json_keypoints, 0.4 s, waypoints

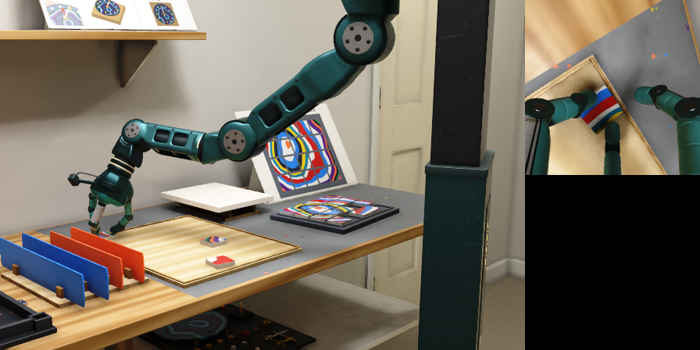R 705 19 40, 43 -19 -88, 5 -97 24, 46, tips 0 -29 152, 32 18 153, -25 14 154. Base. Camera -233 1374 479, 35 -92 -19, -93 -36 0
{"arm": {"points": [653.7, 41.8, 145.7, 703.7, 50.9, 32.1, 707.1, -13.2, 47.6], "thumb": [0.0, -28.7, 152.5], "index": [31.7, 18.3, 152.7], "middle": [-24.7, 14.3, 153.5]}, "base": [0.0, 0.0, 0.000]}

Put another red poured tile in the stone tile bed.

{"arm": {"points": [653.7, 41.7, 154.5, 704.0, 43.8, 42.6, 706.7, -5.9, 54.7], "thumb": [0.0, -21.4, 149.6], "index": [31.7, 18.6, 152.7], "middle": [-11.7, 6.8, 148.0]}}
